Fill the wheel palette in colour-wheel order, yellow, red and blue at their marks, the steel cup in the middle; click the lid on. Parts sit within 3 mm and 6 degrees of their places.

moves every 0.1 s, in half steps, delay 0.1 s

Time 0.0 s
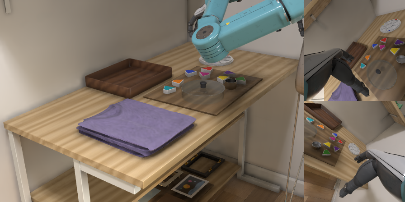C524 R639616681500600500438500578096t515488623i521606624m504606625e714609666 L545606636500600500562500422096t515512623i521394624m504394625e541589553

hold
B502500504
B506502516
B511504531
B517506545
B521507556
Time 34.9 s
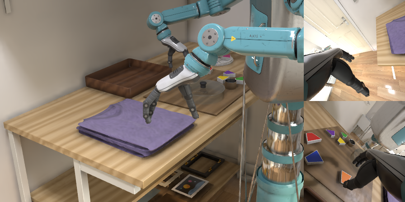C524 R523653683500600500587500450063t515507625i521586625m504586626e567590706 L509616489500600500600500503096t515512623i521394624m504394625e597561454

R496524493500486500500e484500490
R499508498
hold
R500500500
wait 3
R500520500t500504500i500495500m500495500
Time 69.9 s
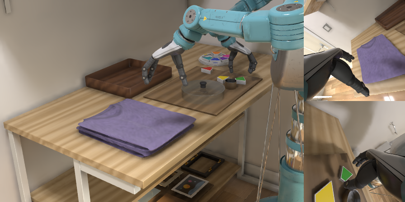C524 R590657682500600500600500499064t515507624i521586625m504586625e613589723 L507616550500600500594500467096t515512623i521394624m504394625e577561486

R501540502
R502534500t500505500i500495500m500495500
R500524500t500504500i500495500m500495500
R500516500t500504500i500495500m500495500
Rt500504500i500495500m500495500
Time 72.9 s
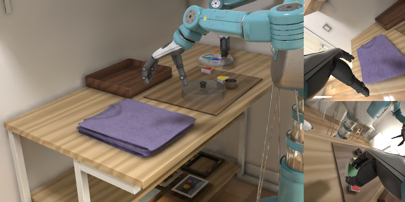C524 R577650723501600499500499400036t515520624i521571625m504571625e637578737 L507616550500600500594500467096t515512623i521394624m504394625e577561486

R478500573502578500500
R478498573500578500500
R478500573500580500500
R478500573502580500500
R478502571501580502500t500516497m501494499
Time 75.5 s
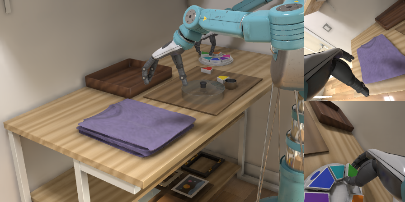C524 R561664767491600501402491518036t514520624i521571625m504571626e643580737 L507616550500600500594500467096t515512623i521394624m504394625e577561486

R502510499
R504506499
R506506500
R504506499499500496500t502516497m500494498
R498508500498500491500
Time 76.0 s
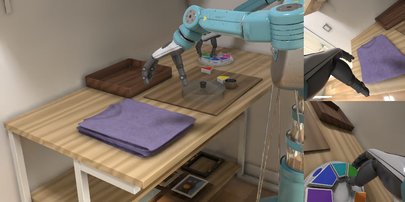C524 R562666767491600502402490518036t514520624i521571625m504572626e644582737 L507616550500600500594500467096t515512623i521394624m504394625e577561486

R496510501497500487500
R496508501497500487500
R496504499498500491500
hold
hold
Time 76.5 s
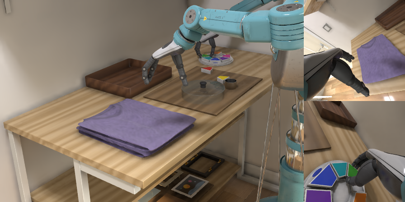C524 R562667767500600500402500518036t515520624i521571625m504571625e639582736 L507616550500600500594500467096t515512623i521394624m504394625e577561486

Rt501510498i500494499m500496499
R500502500t500502500i500499500m500499500
Rt500499500i500501500m500501500
R500500500t500499500i500502500m500502500
R500498500t500499500i500503500m500503500
R500490500t500498500i500503500m500503500
R500466500t500494500i500508500m500507500
R501444494500494500500t501489500i500512500m500512500
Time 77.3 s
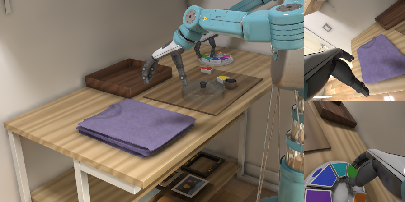C524 R562666767500600500402500518042t514517625i521574626m504574625e640581737 L507616550500600500594500467096t515512623i521394624m504394625e577561486

R503434472500472500500e529458516
R505436446500448500500t500495500i500506500
R508456428500432500500
R508478419498426500500
R508492418498422500500
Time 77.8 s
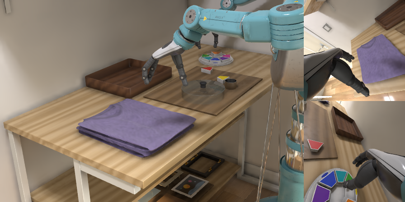C524 R563652757500600501401500485064t515507625i521586626m504586625e646573740 L507616550500600500594500467096t515512623i521394624m504394625e577561486

R508498418498422500500
R508500418498422500500
R508500418498422500500e467510494
R506500417498422500500e461510492
R506500417498422500500e457512491
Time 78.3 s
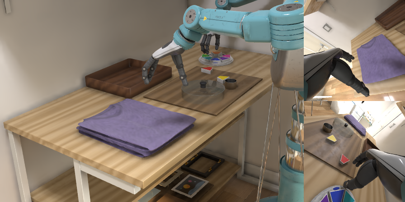C524 R566650736500600500435500424064t515507625i521586626m504586625e642576739 L507616550500600500594500467096t515512623i521394624m504394625e577561486

R508502418500422500500
R508500419500422500500
R508500418499422498500
R508502418499424498500
R508502419500424500500
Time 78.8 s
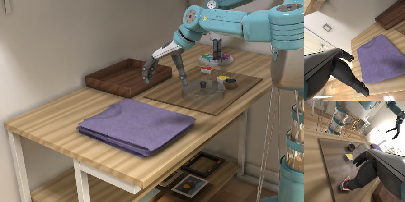C524 R568650713500600500503500400064t515507625i521586626m504586625e630580735 L507616550500600500594500467096t515512623i521394624m504394625e577561486

R510502420500424500500e443508473
R508506419500424498500e438508468
R507514423500430498500e441514464
R505528446500450500500
R503536470500472500500
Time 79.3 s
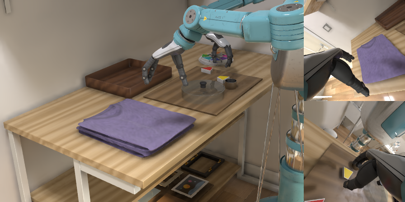C524 R571652692500600500567500426064t515507625i521586626m504586625e615583727 L507616550500600500594500467096t515512623i521394624m504394625e577561486

R503526488500488500500
hold
hold
R500500500
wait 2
R501518502t500504500i500496500m500495500
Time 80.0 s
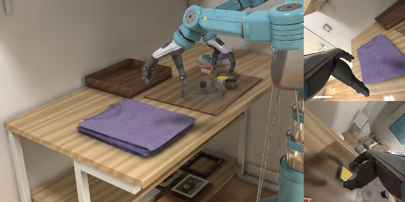C524 R571657688500600500577500436064t515507625i521586626m504586625e612586724 L507616550500600500594500467096t515512623i521394624m504394625e577561486

R503536503
R501542502500502500500i500496500m500495500
R502536500t500504500i500495500m500495500
R502526500m500495500
R500516500t500504500i500495500m500495500
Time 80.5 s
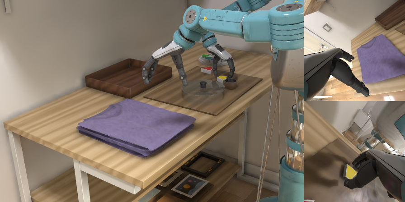C524 R572665689500600500576500435054t515511625i521581626m504580626e611589722 L507616550500600500594500467096t515512623i521394624m504394625e577561486

Rt500504500i500495500m500495500
Rt500504500i500494500m500495500
R500500500t500504500i500494500m500495500
Rt500505500i500494500m500495500
Rt500505500i500494500m500494500
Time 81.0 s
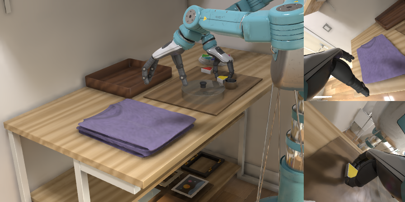C524 R572667688500600500576500435040t515517625i521573626m504572626e611590721 L507616550500600500594500467096t515512623i521394624m504394625e577561486

Rt500502499i500498499m500499499
Rt500508499i500496499m500498499
Rt501515497i500493498m500497498
Rt501518497i500490498m500495499
hold
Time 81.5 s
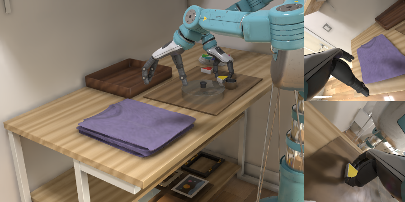C524 R572667689500600500576500435037t515519625i521570625m504571625e611590721 L507616550500600500594500467096t515512623i521394624m504394625e577561486

R500496500i500488497m500493498
R500472500
R499446504500504500500
R498432522500524500500
R499432543498548500500e544460546
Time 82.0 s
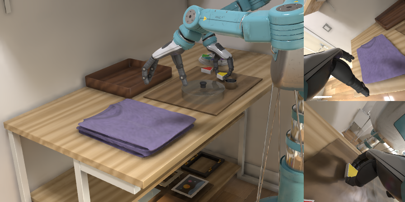C524 R572661689500600500575500434036t515519625i521570625m504570625e612588723 L507616550500600500594500467096t515512623i521394624m504394625e577561486

R499450560498566500500
R497472567500574500500
R497490569500574498500
R497496569498574500500
R497498569500576500500
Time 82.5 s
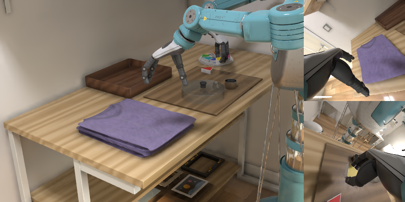C524 R571650704501600500526500404036t515519625i521570625m504570625e627581734 L507616550500600500594500467096t515512623i521394624m504394625e577561486

R499500570500576500500
R497500567500576500500e556478516
R497500569500576502500e552474515
R497500569501574502500
R499502568502574500500
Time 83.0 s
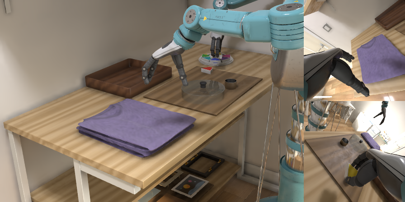C524 R570650723500600499456500410036t515519625i521570625m504570625e642576739 L507616550500600500594500467096t515512623i521394624m504394625e577561486

R497500567500576500500
R497498567500576500500
R497500567502574500500
R497500567502574500500
R497500567500574502500
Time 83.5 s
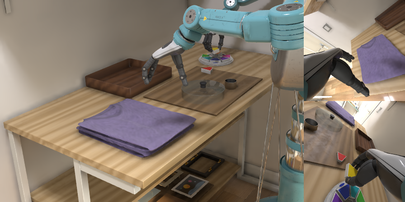C524 R569650741501600500408500460036t515519625i521570625m504570625e652571741 L507616550500600500594500467096t515512623i521394624m504394625e577561486

R498500565500574502500
R497500561500570500500
R497500561500570500500
R496502565502572500500
R497506569502574499500t502517496m501494498
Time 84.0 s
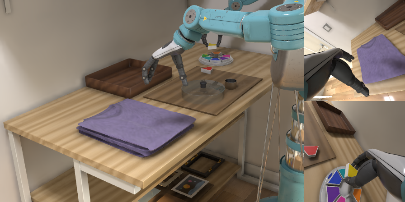C524 R568650759500600499404500526036t515519625i521570625m504570625e654568741 L507616550500600500594500467096t515512623i521394624m504394625e577561486

R497516569502576499500
R497528567502574500500
R498542549502554500500
R500552523502526499500
R499542506502508499500
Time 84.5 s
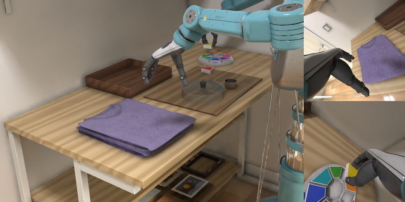C524 R567656776499600499438500578036t515519624i522570625m505570625e647576739 L507616550500600500594500467096t515512623i521394624m504394625e577561486

R500524500
hold
R500502500
hold
hold
hold
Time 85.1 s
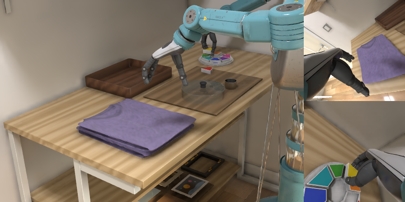C524 R567662776500600500440499580036t516519624i522570625m505570625e644580738 L507616550500600500594500467096t515512623i521394624m504394625e577561486

hold
R498500500502502500500
R496500501503502503500
R496504501505500505500
R498510501507500506500
R500512500509500504500
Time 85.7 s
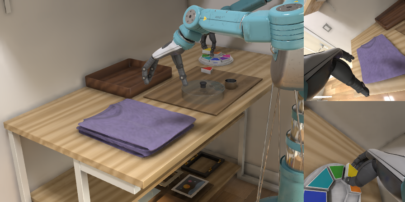C524 R566662777497600503441496581036t516519624i522570625m505570625e644580737 L507616550500600500594500467096t515512623i521394624m504394625e577561486

R500510500509500504500
R500510498
R500510498
R503508497
R504506493
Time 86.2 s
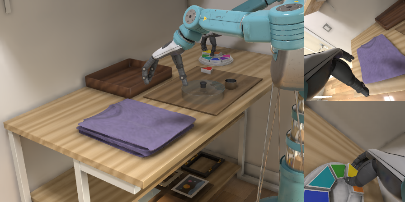C524 R566665777494600508441490580036t516519624i522570625m505570625e644583737 L507616550500600500594500467096t515512623i521394624m504394625e577561486

R503506495498500500500
R500508500495500497500
R497510503489500493500
R497508505488500491500
R497504503491500494500
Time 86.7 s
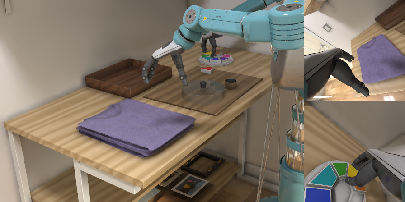C524 R567667776498600503441497581036t516519624i522570625m505570625e643583736 L507616550500600500594500467096t515512623i521394624m504394625e577561486

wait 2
R500502500t501513498i499492498m500496499
R500500500t500504500i500497500m500498500
Rt500499500i500501500m500501500
R500498500t500499500i500501500
R500496500t500499500i500502500m500502500
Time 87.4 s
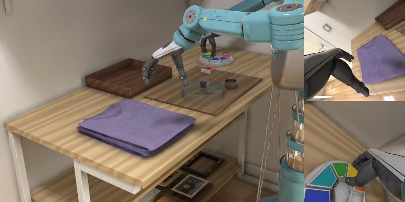C524 R566667777500600500441500581038t515517625i521570625m505570625e641583736 L507616550500600500594500467096t515512623i521394624m504394625e577561486

R500490500t500498500i500502500m500503500
R500468500t500495500i500507500m500507500
R499444496500496500500t500490500i500512500m500512500
R497432470500474500500i500512500m500512500
R492434442500450500500t500495500i500508500
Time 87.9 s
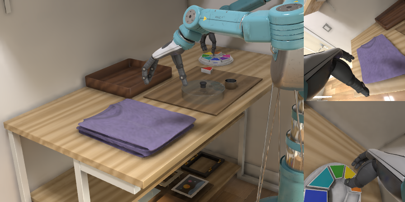C524 R566660776500600500440500580051t515512625i521578625m504578625e644579738 L507616550500600500594500467096t515512623i521394624m504394625e577561486

R490456423498432500500
R490478415498424500500
R489492413498422500500
R489498413498422500500
R487500412500422502500
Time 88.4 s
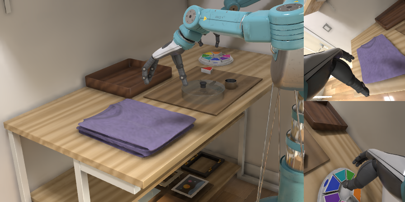C524 R564650756500600500405500532064t515507625i521586625m504586625e652571741 L507616550500600500594500467096t515512623i521394624m504394625e577561486

R487502412500422502500
R488502410498422500500
R488502410498422500500e468516496
R487508412498422500500e458522494
R488516418498428500500e451528490
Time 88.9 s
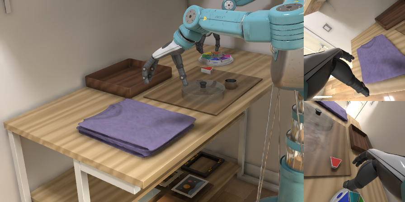C524 R562650733500600500408500462064t515507625i521586625m504586625e648573740 L507616550500600500594500467096t515512623i521394624m504394625e577561486

R490530440498448500500
R494536466500472500500
R500526485500488500500
R501510496
hold
